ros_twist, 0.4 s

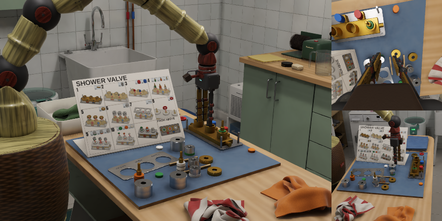R 713 -91 163, 1 0 -100, 1 -100 0, 37. Base. Camera -146 -1507 755, 42 85 -32, 90 -44 1

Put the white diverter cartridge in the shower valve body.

twist: {linear: {x: -0.206, y: -0.114, z: -0.015}, angular: {x: -0.01, y: 0.00, z: 0.06}}
gripper: {position: 0.037}
cmd_vel: {linear: {x: 0.000, y: 0.000}, angular: {z: 0.000}}
